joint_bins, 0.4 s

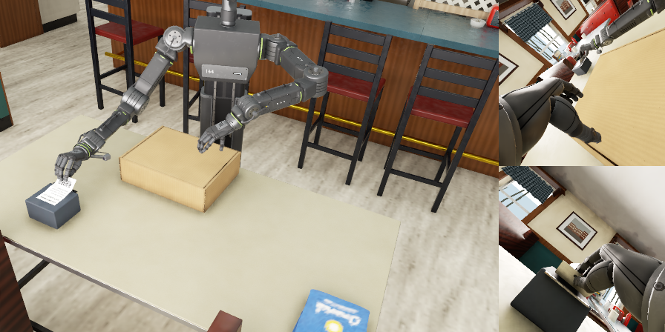R joints 27 29 2 56 -14 5 38, 690 -499 103, 79 -20 -58, 56 -14 82, 0, tips 13 34 104, 18 43 105, 3 42 106, -10 39 101, -23 40 92. L joints 88 30 -98 93 93 -33 -7, 552 -26 177, 8 -18 -98, -39 90 -20, 70, tips 13 2 105, 17 -80 105, 3 -81 105, -10 -81 102, -23 -81 89. Torso joints 731. Base. Camera 1856 28 1031, -82 6 -58, 0 100 9

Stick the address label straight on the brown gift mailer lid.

129 131 125 131 130 124 130 0 128 128 128 128 127 128 128 128 128 128 128 128 128 128 128 128 128 128 128 128 128 128 222 128 128 128 128 128 128 128 128 128 128 128 128 128 128 128 128 128 128 128
